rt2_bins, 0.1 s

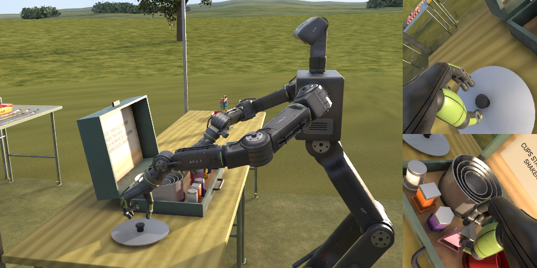R 487 93 104, 0 0 -100, 86 51 0, 22, tips 15 27 124, 24 64 125, 6 64 125, -10 42 56, -22 42 51. L 607 474 71, -1 0 -100, -100 -1 1, 46, tips 15 -16 124, 24 -77 126, 6 -77 125, -10 -41 66, -22 -39 60. Base. Camera 114 1672 668, 21 -95 -24, -98 -22 -2

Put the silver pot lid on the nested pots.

0 128 128 128 128 128 128 235 128 128 128 128 128 128 128 128 128 128 128 128 128 128 128 128 128 127 128 128 128 132 128 128 128 128 128 128 128 128 128 128 128 128 128 128 128 128 128 128
